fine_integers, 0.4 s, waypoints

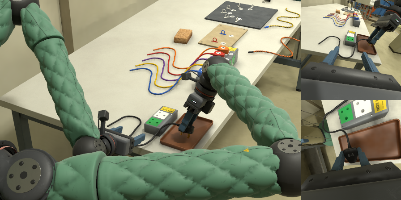R 617 -439 59, -21 37 -90, 94 -17 -29, 39. L 487 -302 83, 94 -17 -31, -18 -98 0, 70. Camera -559 -750 891, 80 29 -52, 34 -94 -1
61666,-43898,5942,-21148,-16858,-881,3877,48670,-30165,8269,24492,-2187,17824,6981

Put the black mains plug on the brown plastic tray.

61596,-43941,4063,-21148,-16849,-880,2879,48674,-30157,8234,24492,-2189,17820,6981
